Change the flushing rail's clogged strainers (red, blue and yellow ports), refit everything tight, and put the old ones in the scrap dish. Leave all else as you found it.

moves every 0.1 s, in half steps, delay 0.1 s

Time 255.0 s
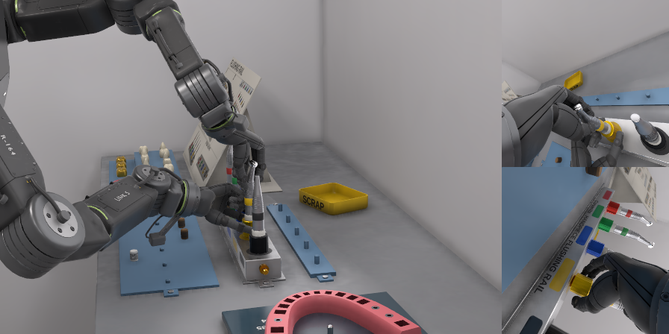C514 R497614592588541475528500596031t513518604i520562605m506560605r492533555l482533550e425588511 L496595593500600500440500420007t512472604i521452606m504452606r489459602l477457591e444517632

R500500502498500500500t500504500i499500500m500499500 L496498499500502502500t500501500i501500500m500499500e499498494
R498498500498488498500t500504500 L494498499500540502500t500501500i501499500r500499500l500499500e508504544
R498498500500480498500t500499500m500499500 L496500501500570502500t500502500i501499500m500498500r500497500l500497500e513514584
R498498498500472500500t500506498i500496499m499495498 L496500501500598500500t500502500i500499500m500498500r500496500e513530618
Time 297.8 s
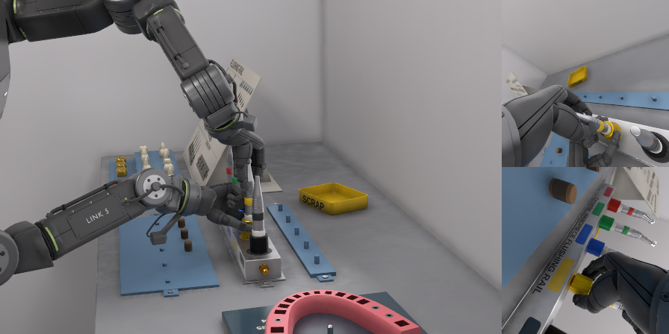C514 R497614592587541473530500596023t513521604i519558605m505555606r491535547l482535542e394604538 L496595593500600500447500415013t512475605i517449606m503450605r489450602l476450592e443516627

R494500499500482500500t500498500i500501500e540492436 L496500499500562502500t501495499i500503499m500501499r500505500e511510571
R496500497500474500500t500498500i500501500m500501499 L496500499500592500500t501486496i500507497m501502498e515526606
R496500497500468500500t500497500i500501500m500501499 L496500499500614500500t502479493i499511496m501504497e508534634
R498498498500464500500t500493500i500507499m500509499r500500502l501499502 L498498500498628500500t502480493i499513496m501505498e501536636
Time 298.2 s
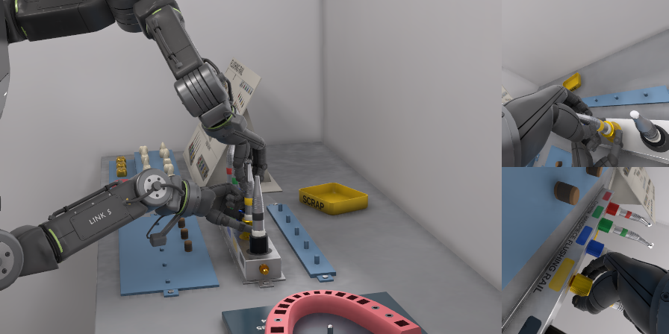C514 R497614592589541479523500597028t513518604i520560606m505558606r493534548l482534543e398603530 L496595593499600501427500431010t513474604i518450605m503452605r489456602l476455592e445516635

R496498499500462500500t500495500i500507499m500510499l501499504 L498498500498634500500t501481493
R498498498500462500500i500505499r499500504 L498498500498636500500i500513495m500506497
R499498496500460500500t500499501i500501500m501502500 L498498500498638500500
R499498496500462500500i500499500l500500501 L496498499498634500500e482510576
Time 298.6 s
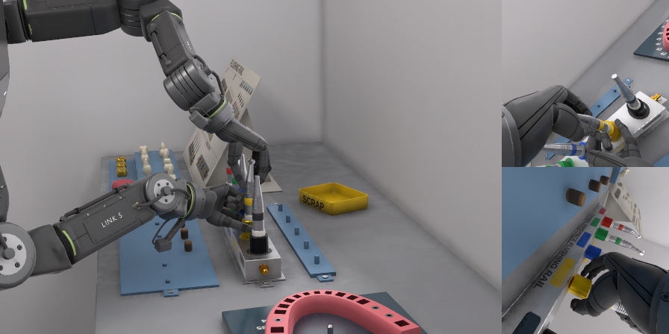C514 R497614593591541497503500600042t513513604i520567605m505567605r492534551l482533547e407598516 L496595593499600501400499497009t513472604i517450606m504452605r489457602l476455592e444520655

R499498494500464500500m500498500r500500502l500500501 L496498501498626500500
R499500496500468500500m500499500l500500501 L498498502498616500500
R499498496500468500500r500500502l500500501 L498498500498610498500
R498498498502470500500r500500502l500500502 L500498498498606498500e495586515
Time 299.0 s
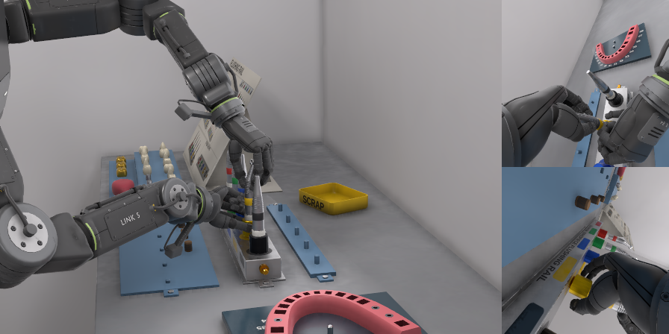C514 R497614593590541516483500599041t513513605i520566605m505566605r492534553l482533548e418588504 L496595593499600501423498564008t513472604i518450606m503452605r489457602l476455592e442521666

R498498498500468500500 L498498500496610499500
R498500498500466500500 L498498502498620500500
R501500494500466502500t500505499i500495500m500495500 L498498502498626502500
R501500492500468502500 L496498499498622500500
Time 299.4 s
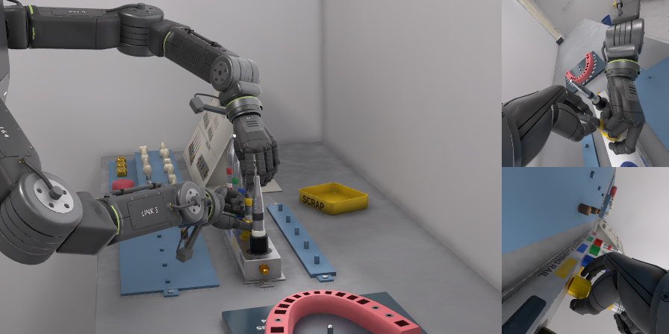C514 R496614594586540531466500594041t513513605i520566605m505566605r492534555l482533550e430576497 L496595593500600501473499596008t514472604i519450605m503453605r489457602l476455592e442535667

R504498491500472502500t500505500m500495500 L494498499496606501500t499482493i498514495m501504498
R501498494500478500500t500504500i500496500m500495500 L494498499498582502500e515498395
R500498498500484500500i500496500m500495500 L496496499500556500500
R498498500t500504500i500496500m500495500
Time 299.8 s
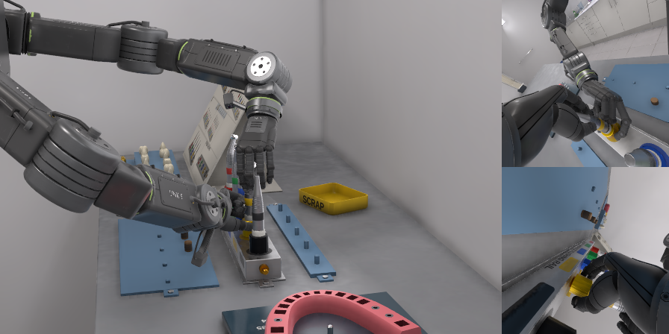C514 R497614593580540545451500587030t513518604i520561605m505560605r492534555l482533550e442559496 L497595592500600499534501594008t514472604i518449606m503454604r489457602l476455592e444541652

Ri500501500m500501500 L496496501
Rt500504500m500501500
Rt500505499i499496500m500496499 L494498501502502500500
R496498501t501512497i499491498m500490497r500500498l500500498 Lt498485495i499513495m500502500
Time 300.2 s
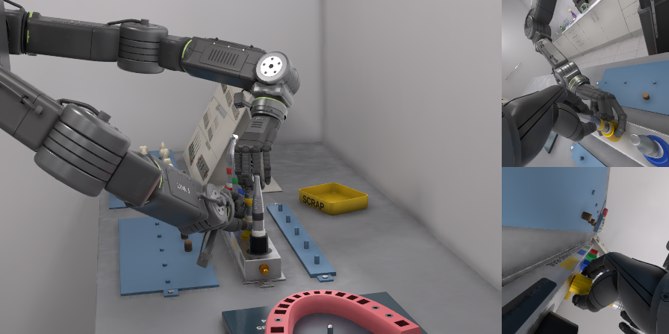C514 R497614593578540548448500585027t513520605i520561605m505559606r492534555l482533550e445556497 L497595592500600499546500589008t514472604i517449606m504453604r489457602l476455592e445539646

Rt501519494i499487497m499487495l501500498 Lt497488496i500512496m500501500
Rr500500498 L496498501500500500500t498490497i500509497
R496498501500504500500t501520494i499488497m499489496r500500498l501500498 L496498501500488500500t499496499i500504499
R494498501500508500500r500500498 L496498501500474500500t501500500i499499500m500500499
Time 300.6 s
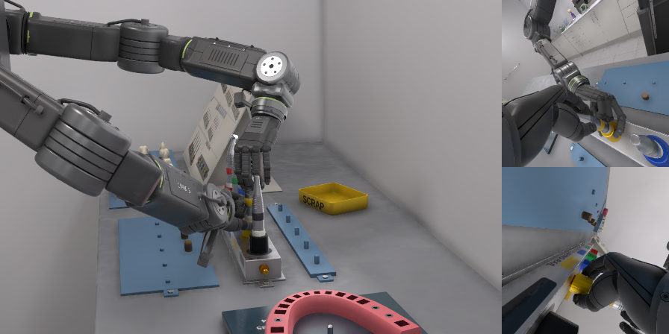C514 R497614593578540548448500585023t513522604i520559605m505556605r492534554l482533548e445556497 L497595592500600500546500589009t514473604i518449606m503453605r489457602l476455592e445539646

R493498503500514500500r500500498l500500498 L496498501500448500500t500501500i499498500m500499500r500498500l500498500
R493498505500520500500r500500498l500500498 L496498501500424500500t500501500i499498500m500498500r500497500l500497500e488490587
R493498505500526500500 L496498501500398498500t500502500i500498500m500497500r500496500l500496500
R493498505500532500500t502520493r500500498l500500498 L495498503500380498500t500504500i500495500m500493500r500494500l500494500e483446590
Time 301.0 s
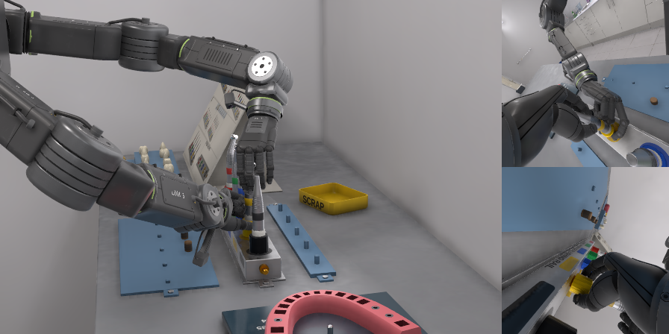C514 R497614593581541543453500588022t512522604i520558605m505555605r492534551l482533546e441561496 L497595592500600500524500597012t514475604i517447606m503452605r489455602l476453592e444539655

R493498503500534500500 L493498503498378498500t500509499i500492499m500489500r500490500l500487500
R494498499500534498500i499492498m500493497r500500498l500501498 L494496501496386499500t499506500
R496498499498532498500 L491496502496394499500t499503500i500497500r500490500l500491500e499400496
R496498499498532498500 L492496501496400501500e501430486
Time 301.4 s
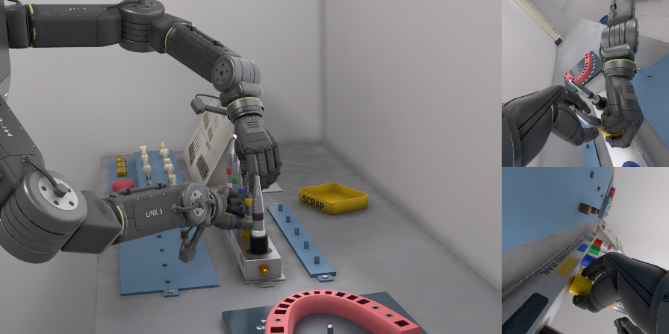C514 R497614594586541529468499595023t512520604i520556605m505554605r492534549l482533544e427579498 L497595592501600502460498591028t513482604i517440605m503442605r489446602l476442592e442528667

R494498499500530500500r499501499l500501499 L494498501496402499500e503468484
R494498501500532500500e425570564 L496498499496396499500m500499501l501499500
R496498501500534500500 L500496500498384498500
R496498501498538498500 L500494500499372496500
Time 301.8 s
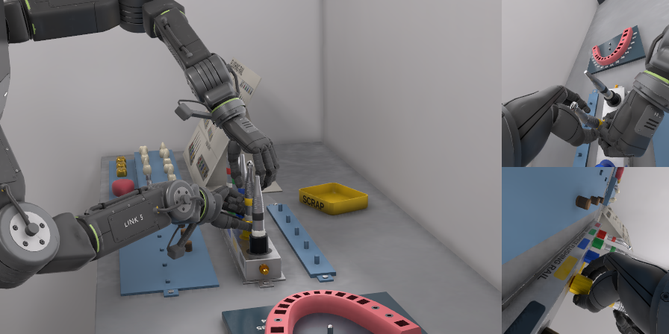C514 R497614593590541514484499599023t512521604i520557605m505555605r491535548l482535543e416590506 L496595593499600501417498556029t513482604i517440606m503440605r489440602l476438592e442519665

R496498501498540498500i498490497r500501499 L500494500501364496500e521516418
R496498501500540498500 L500496500501360496500t500495500i500506500m500506500r500505500l500505500e519506398
R496498501500540500500 L500498500500360498500
R496498501500540500500e445530592 L498498500502366498500t500495500i500507499m500506499r500505500l500505500e507494373
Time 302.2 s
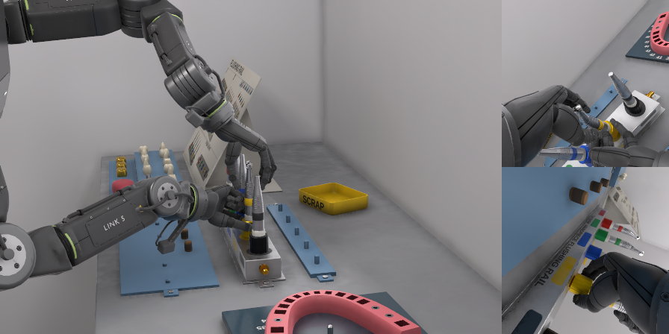C514 R497614593591541496505500600022t513521604i520557605m505555605r491535547l482535543e404599520 L496595593499600500401499487028t513481604i517441606m503441606r489440602l477438592e445521654

R494498501500538500500e459518578 L494498501502376500500t500496500i500507499m500506499r500505500l500505500e497476363
R494498501498532500500 L494496501502394500500t500496500i500506500m500506500r500505500l500505500e488460366
R494498501500524500500e485504540 L496494499502418500500t500496500r500505500l500505500e484470389
Rt501511497i500494499m500495498 Lt500501500i500499500m500505500r500505500l500505500
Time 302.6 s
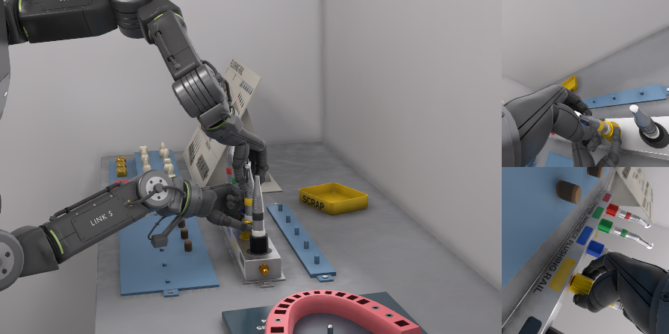C514 R497614592588541478525500597022t512522604i519558605m505555605r491536547l482535542e397603532 L496595593499600500433499426014t513476605i517449605m503449605r489447602l477445592e445518634

R494498501500504500500t500501500i500499500m500499500e512498492 L496496499500488500500m500505500r500505500l500505500
R494498501498494500500t500499500i500501500m500501500e525494466 L496498501500526500500t500496499i500504499m500501499r500507500l500507500e504498523
R494498499498484500500t500498500e539488440 L494500501500560500500t501489497i500508498m500503498e510506567
R496498497500476500500t500498500i500502500m500501500 L496500499500590500500t501485496i500510498e513522604
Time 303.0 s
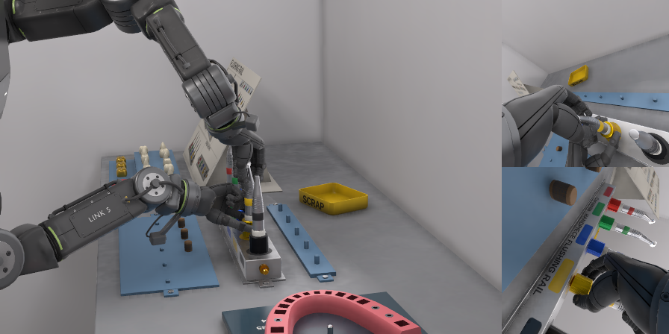C514 R497614593587541474529500596026t512520604i520559605m505557606r491536547l482535542e397603533 L497595593500600500445500416013t513476604i517449605m503451606r489454602l477452592e443515627

R496500497500468500500t500498500i500502500m500502499 L496500499500612500500t501485495i499510497m501504498e511538628
R496500497500464500500t500493500i500507500m500508499r500499502l500499502 L498498502498626500500t500485495i499512496m501504498e501534638
R498500498500462500500t500494500i500507500m500509499r500499505 L498498502498634500500t499484494i499513495m501505498
R499498496500462500500i500504500m500506500r500500504l500499505 L498498502498638500500t499482493i499514494m500506497
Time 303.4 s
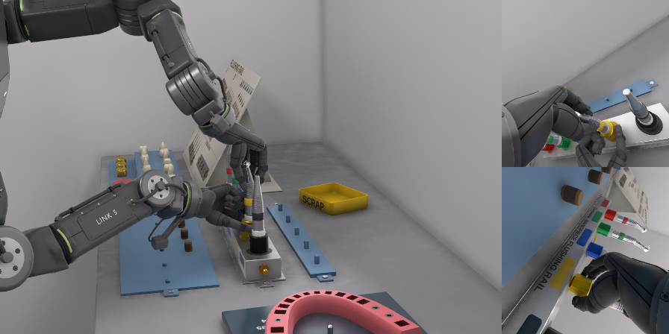C514 R497614593590541487514500599032t512517604i520563605m505560605r491535547l482534543e405600521 L496595592499600501409500458009t514472604i518450606m503452605r489457602l477455592e445519645

R501498496500462500500i500499500r500500503 L496498501498638500500
R499498496500462500500i500498500l500500502 L496498501498634500500e481512582
R499498496500464500500i500499500r500500502l500500501 L497498504498626500500
R499500496500466500500l500500501 L497498504498618500500
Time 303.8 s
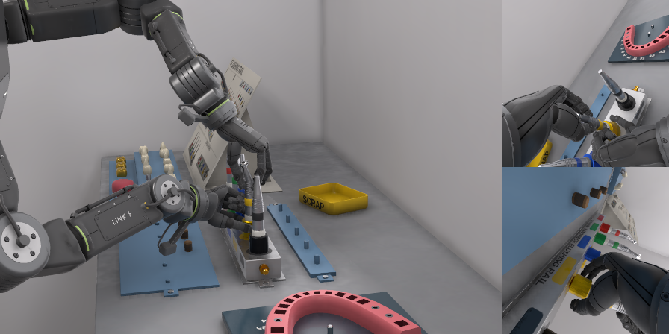C514 R497614593591540507493500600041t512513604i520566605m505566605r491535552l481533547e414592508 L496595592499600501405498532008t514472604i518450606m502452605r489457602l477455592e443520662

R499500496500468500500r500500502 L500498502498612498500
R499498496500470500500l501500501 L502498500496608497500e494586519
R498498498500470500500r500500501l501500501 L502498502496610499500
R500498500500468502500r500500501 L500498502496620499500
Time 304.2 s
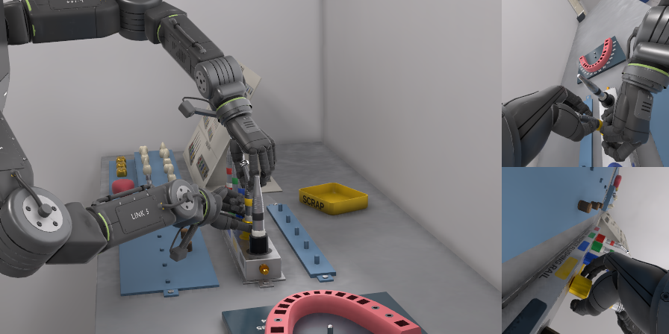C514 R497614593589540523474500597041t512513604i520566605m505566605r492535554l481533548e424582499 L496595592500600502444498583008t514472604i518450606m502452605r489457602l477455592e442525667

R502500498502466502500t500505500i500496500m500496500r500499502l500499501 L500498502496626501500
R503500494500466502500i500495500r500499501 L500498500496622501500t497482493m501505498
R503500492500470502500t500505500i500495500m501495500 L498498500496608501500
R501498494500478500500t500504500i500495500m501495500 L498498500496584501500e516500393
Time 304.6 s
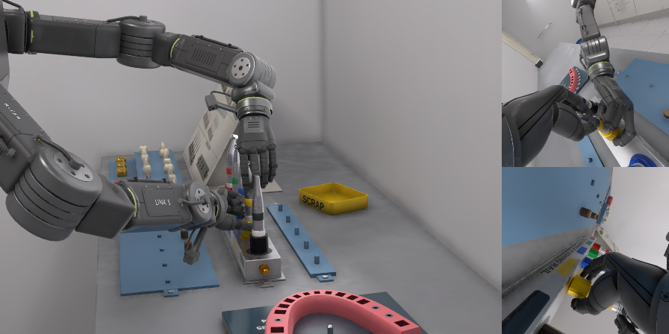C514 R497614594583540539457500590035t512515604i520563605m505563605r492534555l482533550e437567496 L496595593500600502507498600008t515472604i518450606m503452605r489457602l477455592e443540660

R500500498500486500500t500504500i500495500m500495500 L498496500498552502500t497489497i499509497m501503499
R498500500500496500500t500504500i500499500m500495500 L498496500500516500500t500498500i500502500m500501500
R495500503500506502500t500504500m500495500 L498498500500478500500t500501500i500499500m500499500r500499500l500499500
R495498503500516502500t500502499i500497499m500499499 L498498500500444500500t500501500i500499500m500498500r500498500l500498500e492488568
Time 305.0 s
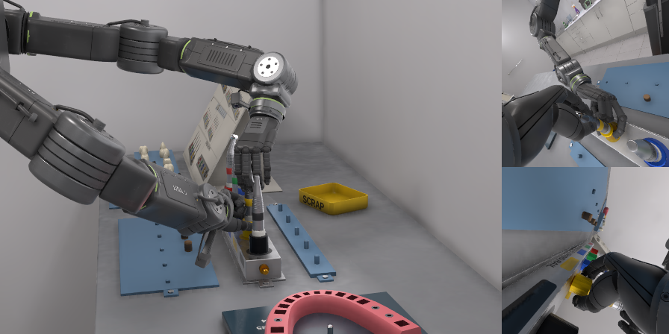C514 R497614593579540547449500586027t512519604i520560606m505558605r492534555l482532550e443558497 L496595593500600500542500591009t515472604i518449606m503452605r489457602l477455592e445540648

R495498507500522500500t501509498i499492498m500496498r500500499l501501499 L498498502500414500500t499502499i500498499m500497499r500497500l500497500
R495498505498530500500t502518495i499489497m499493497r500500497l501500498 L498498502500390500500i500498500m500497500r500497500l500497500
R495498505498532498500t503521494i499489497m499492497 L496498501498378498500t498507499i500492499m500491500r500489500l500491500
R496498501498534500500t503522494i499490498r500500498l501500498e441576514 L494498501496382497500t498508500i500492499m500491500r500486500l500486500e489416551
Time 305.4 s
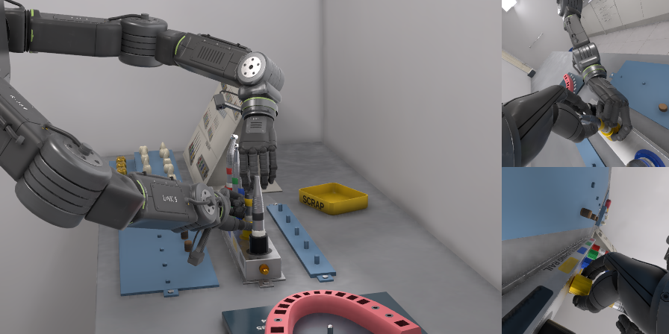C514 R497614593583541539458499591025t512520604i520558605m505556604r492534554l482533549e437567496 L497595592500600502503498600014t515475604i518447606m503449605r489454602l477452592e443537660

R494498499500532498500r500500498l501500498e419594532 L492496501496392497500t498506501i500494500
R494496499500530498500r500500498 L492496501496398499500i500498500r500493500l500492500e500408490
R494498501500530498500m500494498r500500498l500500498 L492496501496400501500e500448488
R496498501500530498500r500500498l500500498 L494496499496398501500e502488488
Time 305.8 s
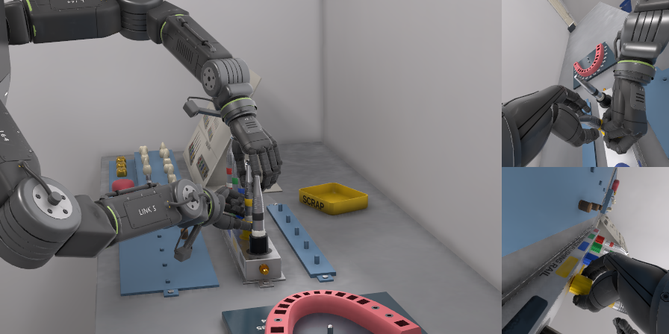C514 R497614593588541523475500597023t512521604i520557605m505555604r492534551l483533546e425582500 L497595593501600502443499582029t513482604i518439605m503441605r489441602l477439592e442521666

R495498503500532500500 L498496500496390497500m501499501
R495498503500536500500t503519494i499489497r500500498l500501498 L500496500499378496500
R495498503500538500500 L502496498501368496500e519514432
R495498503500540498500 L500496498500362498500t500497500i500501500m500502500r500502500l500501500e521512408
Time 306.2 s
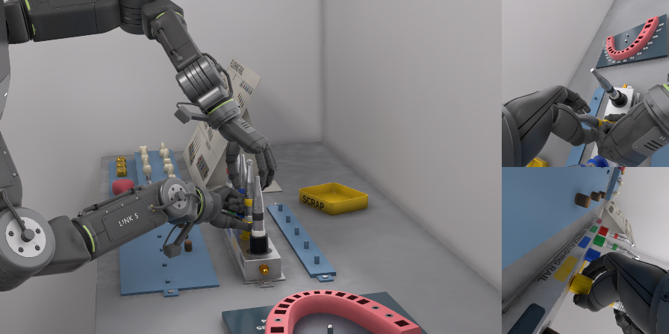C514 R497614593591541508491500600023t512522604i520558606m505556604r492534549l482533544e414593508 L496595593499600501407499536030t513482605i518440605m503440605r489440602l477438592e443520663

R495498503500540498500 L500496500500360498500t500494500i500504500m500506500r500505500l500505500e517508395
R495498503500540498500m500493498r500501499l500501500 L498498502500362498500e513506382
R493498503498538500500 L496498501502370498500t499495500i500504500m500506500r500505500l500505500e504484369
R493498503498534500500e460516576 L494498499502382500500t499496500i500504500m500506500r500505500l500505500e493468360
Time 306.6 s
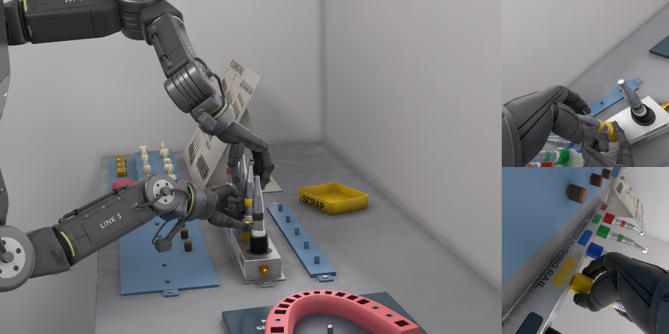C514 R497614592591541489513500599022t512522604i520558606m505556604r492534548l482534543e403601522 L497595593499600499408499461022t513478605i518443605m504444606r489444602l477441592e445522648

R493498503498528500500 L494496499502404500500t500496500i500504500m500506500r500505500l500506500e487466374
R493498503500520500500i499488496m500492497r500501499l500501499e490504533 L496494497502428498500t500501500i500505500m500506500r500505500l500506500e484478401
L498492498502456498500i500505500m500506499r501505500l500506500
R495498503500506500500 L498494500500478500500i500505500r501505500l500506500
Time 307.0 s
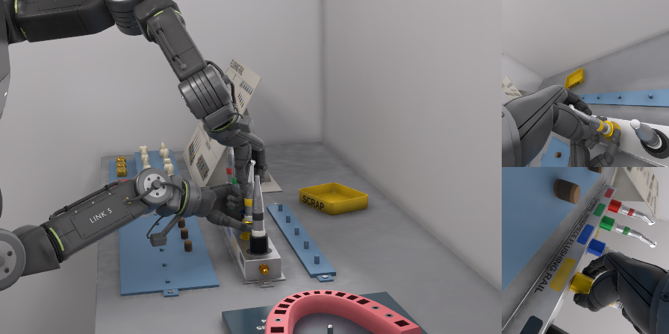C514 R497614592587541474529500596022t512523604i520559606m505556605r492535547l482535543e398603533 L496595593499600500444500417013t512475605i518447605m504451606r489449602l476448592e444517628

Li500505500m500501499r500505500l501506500
Lt500498500i500502500m500502499r500505500
Lt501491498i499504498m500504498
Lt502483495i499507497m500506498
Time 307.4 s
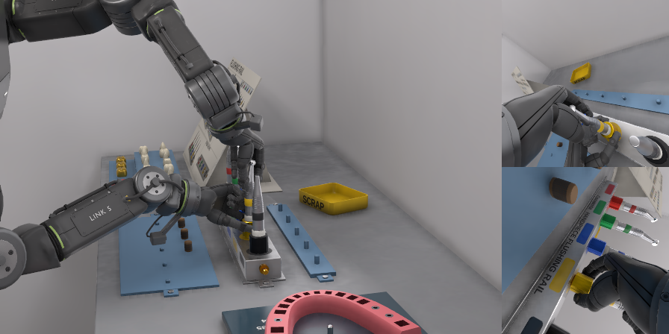C514 R497614592586541471532500595022t512523604i520559605m506556605r492535547l482535542e398603533 L497595593500600500452500412013t512477605i518451606m503452606r489455602l477455592e443516625

R493498503500498500500t501511497i499492498m499495498 L496498499500504500500t502480493i499510496m500507497
R493498503500494500500t500502500i500499500m500499500e513498482 L496498499500516500500t501486495i499508497m501506497
R494498501500490500500t500499500i500501500m500501500e523494466 L496500501500536500500t501488496e506498534
R494498501500482500500t500499500i500501500m500501500 L496500501500562500500e510502569
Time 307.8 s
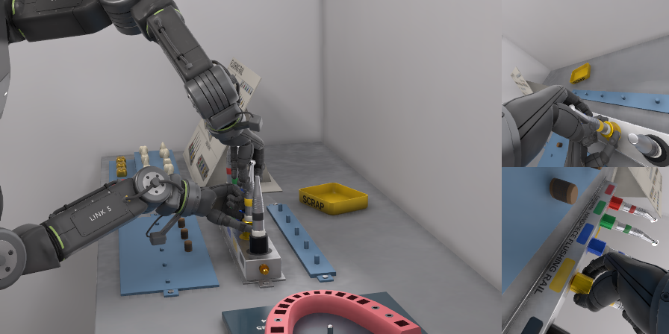C514 R497614592587541472531500595024t512522604i520559605m505557605r492535547l482536542e398603533 L497595592499600500450500413009t513473604i518451605m503452606r490457602l477456592e443516625

R496498499500476500500t500498500i500501500m500502500 L496500501500588500500t500488496i500509497e513518604
R496498501500468500500t500498500i500501500m500502500 L498500500498610500500t498487495i500510496e510536632
R498498500500464498500t501492500i500506500m500506500r500500501l500499502 L498498500498626500500t498485495i500511496m500507497e503538637
R498498500500462498500m500506500r500499503 L498498500498634500500t498483494i499512496
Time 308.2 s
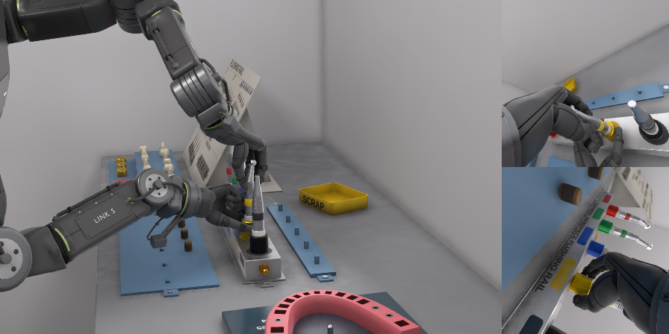C514 R497614592589541482520500598029t512520604i520562606m505560605r492535547l482536542e403601524 L496595593499600501419500441009t515473604i518450605m504452606r490457602l477456592e445517639

R498498498500462500500i500503500r500499506l501498505 L496498499498636500500t498482493m500508496
R499498496500460500500t500498500l500499503 L496498501498638500500
R499498496500462500500i500499500l501498503 L496500501498634500500i499511495e481514584
R499500496500464500500r500500502l500499502 L495500503498628500500
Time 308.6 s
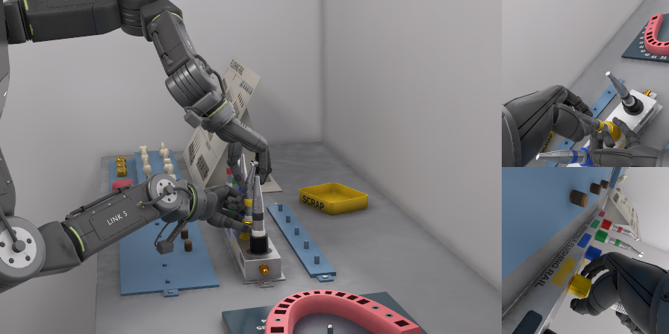C514 R497614593591541501499500600041t513513604i520566606m505566605r492534552l482534547e412595511 L496595592499600501401499512008t514472604i518451606m502453606r490457602l477456592e444520658

R499500496500466500500l501499502 L497500504498620500500
R499498496500468500500r500500502 L500498502498612498500t498483494
R499498496500470502500l500500501 L500498500496608497500e494578519
R498498498500470502500l500500501 L500498502496608499500
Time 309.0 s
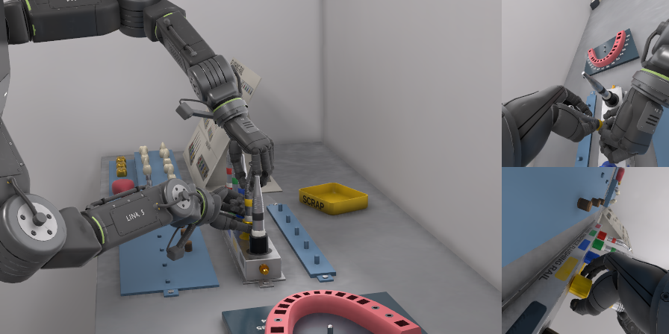C514 R497614593590540519479500598041t513513604i520566606m505566605r492534554l482532549e422585501 L496595592499600502432498573008t514472604i518450605m502452605r490457602l477456592e442522666

R500500500500466502500 L500498502496618501500
R500500498500464500500t500504500i500495500m500496500 L500498502496624501500t497482493
R503500494500466500500t500505500i500494500m500495500 L500498502496624501500
R503500492500472500500m500495500 L498498500496610501500
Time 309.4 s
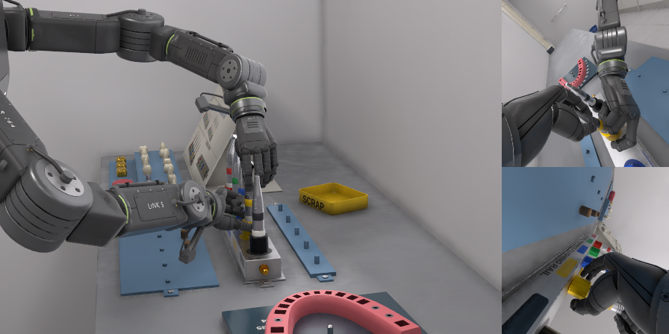C514 R496614594585540535462500592039t513514604i520565606m505565605r492534555l482532550e434571496 L496595593500600502488498599008t514472604i518450605m502453605r490457602l477456592e442537664

R501498494500478502500t500504500i500494500m500495500 L496498499496586501500t496483494i499513496e518504393
R500498498500484502500t500504500i500494500m500495500 L496498499498556502500t497489496i500509497m501504498
R498498502500494502500t500504500i500499500m500495500 L498498500500518500500t499497499i500502499m500501499
R496500501500504500500t500504500m500494500 L498498500500482500500t500501500i500499500m500499500r500499500l500499500
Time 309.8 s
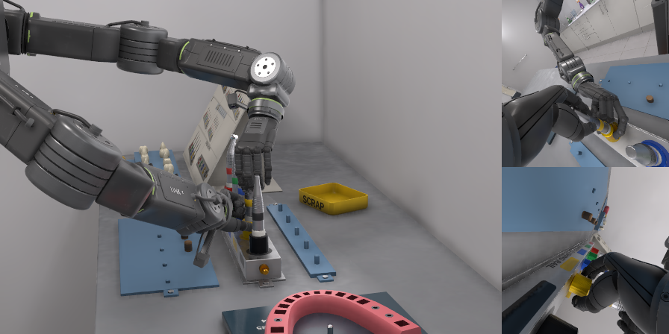C514 R497614593579540546449500586028t513519604i520560606m505559605r492534555l482532550e443559496 L496595593500600500539500592008t514472604i518450606m502454605r490457602l477456592e445540649

R495500503500514500500t500504499i499494498m500497499 L496498501500446500500t500501500i499499500m500498500r500498500l500498500e494490566
R495498505500522500500t501511497i499489497m500494497r500500498l500501499 L496498501500418500500t500502500i500498500m500497500r500497500l500497500
R495498505500530500500t502519494i499486496m499491495l501500498 L495498503500392500500t500502500i500498500m500497500r500497500l500497500
R493498503498534500500t502521494r500500498 L496498501500380500500t499506500i500493499m500491500r500492500l500493500e483440584
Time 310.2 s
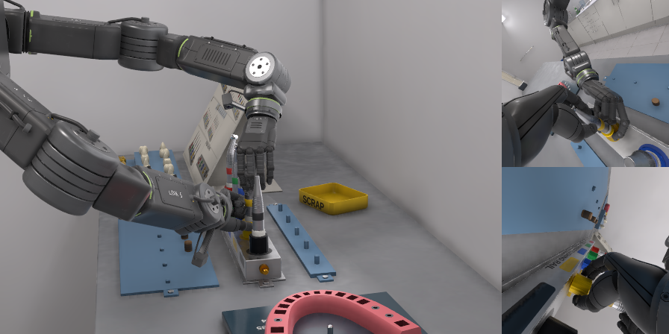C514 R497614593581541543454499589025t513520604i520558605m505556605r492534555l482532549e440563496 L497595592500600501520499598012t514475604i518447606m502452605r490456602l477454592e444538656

R494498501498534500500i499489497m499492497r500500498l501500498 L494496501498380498500t499507500i500492499m500489500r500489500l500488500
R494498499500532498500t503522493m500493498r499500498l500500498 L494496499496390497500t499505500i500494500m501491500l500490500
R496498499500530498500i498490498m500494498r499500498l500500498 L492496501496398499500i500498500r500490500l500492500e499410494
R496498499500530498500r500500498l500500498 L492498499496400501500r500494500l500494500e500448488
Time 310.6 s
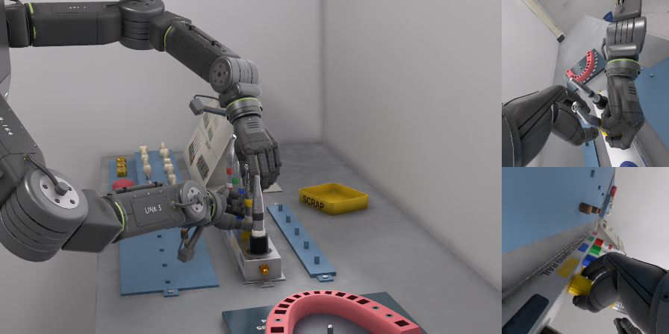C514 R497614593587541528470500595023t512520604i520556605m505555604r492534552l483533547e428578498 L497595593501600502456498590028t513481604i518440605m503442605r490445602l477443592e442526667

R496498499500530500500 L494498499496400499500l500496500e503482486
R496498501500534500500t503520494m500492498r500500498l500501498 L498498500498390498500
R496498501500536500500 L502496500499378496500
R496498501500538498500 L502494500499368496500e517516438
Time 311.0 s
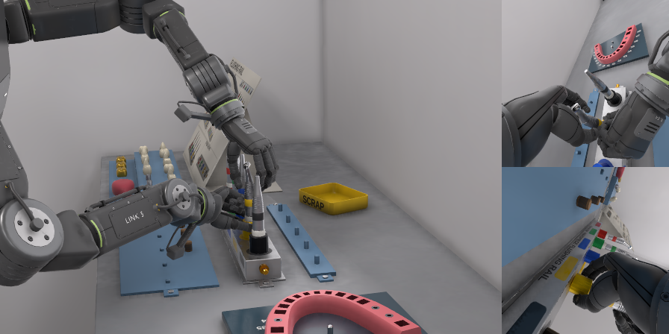C514 R497614593590541513485500599023t512521604i520557606m505556605r492534550l482533545e418589505 L496596593499600501415498553029t513482604i518440605m503440605r490440602l477438592e442520664

R496498501498540498500m500492497r500501498l500501499 L500496500499362496500r500501500e520510412
R496498501498540498500 L498496500500362498500t499496500i500504500m500504500r500505500l500504500e520508392
R496498501498542500500 L498498500500362498500e515512383
R496498501500538500500e448532584 L496498499502368500500t500496500m500504500r500505500l500504500e505490371
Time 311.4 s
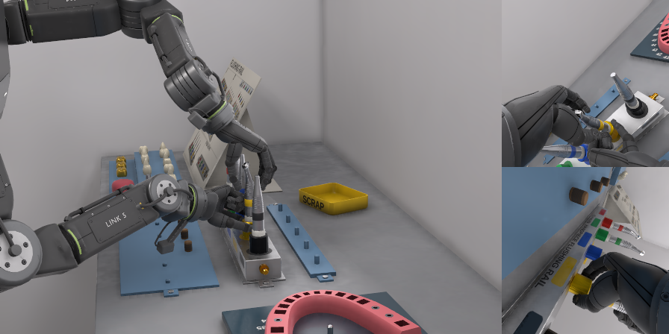C514 R497614593591541495506500600023t513521604i520557606m506555605r492535548l482534543e407598517 L496595593499600500402499481028t513481604i518441605m503441605r490441602l477438592e445521653

R496498501500536500500e463522568 L494498501502380500500t500497500i500504500m500504500r500505500l500504500e495470361
R496498501500528500500 L494496499502402500500t500497500m500504500r500505500l500505500e487464372
R496498499500522500500t502519494i499489497m499493497r500501500l500501500e490508533 L496494497502426498500t500497500i500503500m500504500r500505500l500506500e484474397
Rt501508498i500495499m500497499 L498494498500462498500t500497500i500504500m500504500r500505500l500506500
